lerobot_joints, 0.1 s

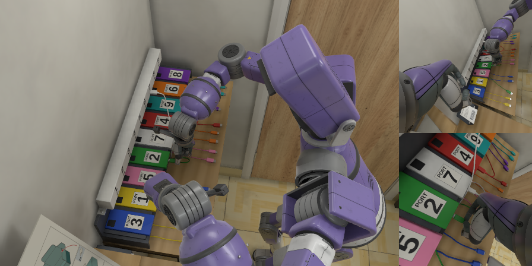R joints 92 34 -92 103 71 -88 165, 448 -76 912, 6 51 -86, -6 -85 -52, 0, tips 16 38 106, 19 53 109, 6 45 63, -10 43 56. L joints 137 74 -83 116 112 -80 3, 391 234 1261, 0 0 -100, -71 70 0, 4, tips 18 -33 107, 18 -61 108, 6 -43 74, -10 -40 66. Torso joints 488. Base. Camera 257 595 2078, 10 -57 -82, -98 -17 0
{"right_j1.pos": 91.7, "right_j2.pos": 34.1, "right_j3.pos": -91.7, "right_j4.pos": 102.6, "right_j5.pos": 71.4, "right_j6.pos": -87.7, "right_j7.pos": 164.7, "right_grip.pos": 0, "right_thumb_x.pos": 16.2, "right_thumb_y.pos": 37.8, "right_thumb_z.pos": 106.1, "right_index_x.pos": 18.9, "right_index_y.pos": 52.7, "right_index_z.pos": 108.6, "right_middle_x.pos": 6.4, "right_middle_y.pos": 45.4, "right_middle_z.pos": 62.8, "right_ring_x.pos": -10.2, "right_ring_y.pos": 43.4, "right_ring_z.pos": 56.1, "left_j1.pos": 136.6, "left_j2.pos": 74.4, "left_j3.pos": -82.7, "left_j4.pos": 115.6, "left_j5.pos": 111.9, "left_j6.pos": -79.9, "left_j7.pos": 2.5, "left_grip.pos": 5, "left_thumb_x.pos": 17.9, "left_thumb_y.pos": -33.0, "left_thumb_z.pos": 106.6, "left_index_x.pos": 18.2, "left_index_y.pos": -61.2, "left_index_z.pos": 107.6, "left_middle_x.pos": 6.3, "left_middle_y.pos": -43.3, "left_middle_z.pos": 74.3, "left_ring_x.pos": -9.7, "left_ring_y.pos": -40.1, "left_ring_z.pos": 66.1, "t1.pos": 487.6, "forward.pos": 0.0, "left.pos": 0.0, "turn_left.pos": 0.0}

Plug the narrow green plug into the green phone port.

{"right_j1.pos": 91.9, "right_j2.pos": 33.2, "right_j3.pos": -91.4, "right_j4.pos": 100.0, "right_j5.pos": 71.7, "right_j6.pos": -87.5, "right_j7.pos": 163.0, "right_grip.pos": 0, "right_thumb_x.pos": 19.5, "right_thumb_y.pos": 51.5, "right_thumb_z.pos": 98.2, "right_index_x.pos": 21.9, "right_index_y.pos": 38.7, "right_index_z.pos": 99.2, "right_middle_x.pos": 6.4, "right_middle_y.pos": 45.4, "right_middle_z.pos": 62.7, "right_ring_x.pos": -10.2, "right_ring_y.pos": 43.0, "right_ring_z.pos": 56.5, "left_j1.pos": 136.4, "left_j2.pos": 74.1, "left_j3.pos": -82.9, "left_j4.pos": 115.2, "left_j5.pos": 111.8, "left_j6.pos": -79.7, "left_j7.pos": 2.3, "left_grip.pos": 5, "left_thumb_x.pos": 17.8, "left_thumb_y.pos": -32.7, "left_thumb_z.pos": 107.1, "left_index_x.pos": 18.2, "left_index_y.pos": -61.4, "left_index_z.pos": 107.6, "left_middle_x.pos": 6.3, "left_middle_y.pos": -43.3, "left_middle_z.pos": 74.4, "left_ring_x.pos": -9.7, "left_ring_y.pos": -40.1, "left_ring_z.pos": 66.2, "t1.pos": 487.7, "forward.pos": 0.0, "left.pos": 0.0, "turn_left.pos": 0.0}
